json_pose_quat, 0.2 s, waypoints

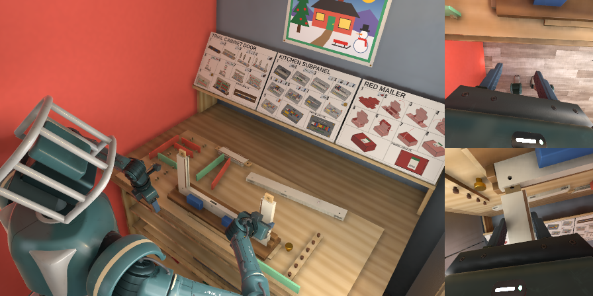R 594 -260 152, 85 1 -53, 0 100 1, 49. L 405 135 130, 25 -1 -97, -17 -98 -4, 66. Base. Camera -204 -673 1154, 63 49 -61, 63 -78 3
{"right": {"position": [0.594, -0.260, 0.152], "rotation": [0.485, 0.000, 0.875, 0.003], "gripper": 0.049}, "left": {"position": [0.405, 0.135, 0.130], "rotation": [0.008, -0.988, 0.089, -0.124], "gripper": 0.066}, "base": [0.000, 0.000, 0.000]}

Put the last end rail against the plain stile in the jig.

{"right": {"position": [0.593, -0.259, 0.141], "gripper": 0.040}}
